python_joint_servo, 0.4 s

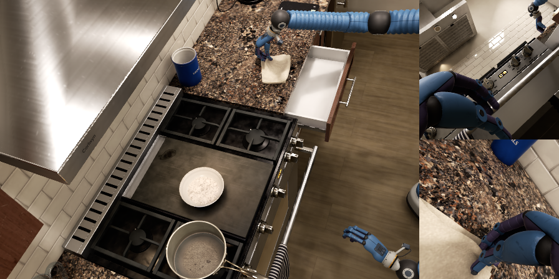R joints 55 53 -21 59 42 -81 18, 806 -820 934, -13 8 -99, 84 -53 -16, 9, tips 15 30 144, 23 54 142, 6 54 142, -10 54 138. L joints 56 32 -74 61 4 39 56, 904 92 736, 38 -73 -56, -27 50 -83, 37, tips 15 -16 145, 23 -67 142, 6 -67 142, -11 -68 137. Torso joints 368. Camera 1418 565 2310, -9 -61 -79, -92 36 -17
right.servo_j([0.958, 0.929, -0.360, 1.034, 0.730, -1.417, 0.307])
right.gripper.move(0.009)
right.move_thumb(0.015, 0.030, 0.144)
right.move_index(0.023, 0.054, 0.142)
right.move_middle(0.006, 0.054, 0.142)
right.move_ring(-0.010, 0.054, 0.138)
left.servo_j([0.970, 0.558, -1.284, 1.070, 0.066, 0.677, 0.985])
left.gripper.move(0.037)
left.move_thumb(0.015, -0.016, 0.145)
left.move_index(0.023, -0.067, 0.142)
left.move_middle(0.006, -0.067, 0.142)
left.move_ring(-0.011, -0.068, 0.137)
torso.move(0.368)

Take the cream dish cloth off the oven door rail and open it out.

right.servo_j([0.955, 0.934, -0.357, 1.033, 0.733, -1.416, 0.303])
right.move_middle(0.006, 0.055, 0.142)
left.gripper.move(0.036)
left.move_index(0.023, -0.066, 0.142)
